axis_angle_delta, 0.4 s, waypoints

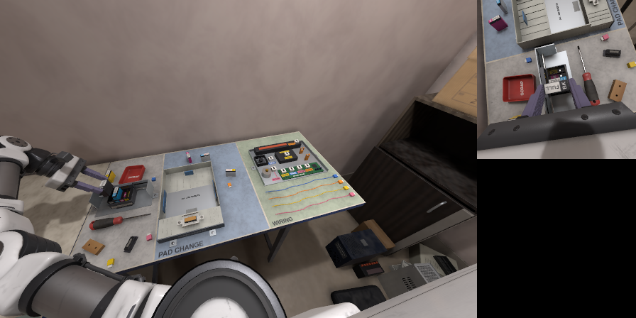R 721 376 133, 0 -54 -84, -100 0 1, 47. Base. Camera 249 -21 604, 69 -18 -70, -26 -97 0

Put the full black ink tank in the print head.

position: -0.1 0.2 -2.1; gripper: 3.7
